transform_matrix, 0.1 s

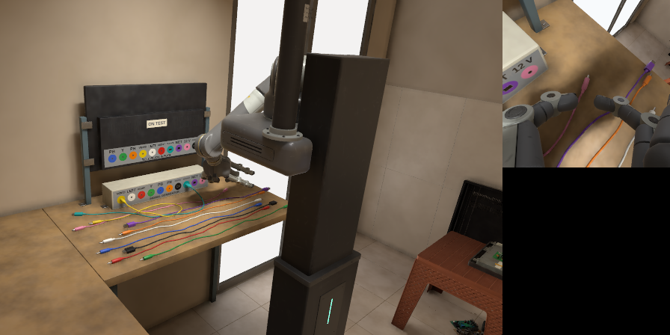R 576 -199 66, 36 -57 -74, -74 -66 14, 22, tips 0 -24 158, 30 125 157, 0 21 160, -30 125 157. Base. Camera -623 775 675, 69 -65 -33, -66 -74 8
matrix: 0.566 -0.740 0.363 0.576 -0.496 -0.658 -0.567 -0.199 0.658 0.141 -0.739 0.066; gripper: 0.022; thumb: 0.000 -0.024 0.158; index: 0.030 0.125 0.157; middle: 0.000 0.021 0.160; ring: -0.030 0.125 0.157
base: 0.000 0.000 0.000

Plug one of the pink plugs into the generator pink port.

matrix: 0.518 -0.776 0.361 0.571 -0.491 -0.615 -0.617 -0.192 0.701 0.142 -0.699 0.054; gripper: 0.021; thumb: 0.000 -0.024 0.159; index: 0.030 0.124 0.157; ring: -0.030 0.125 0.156
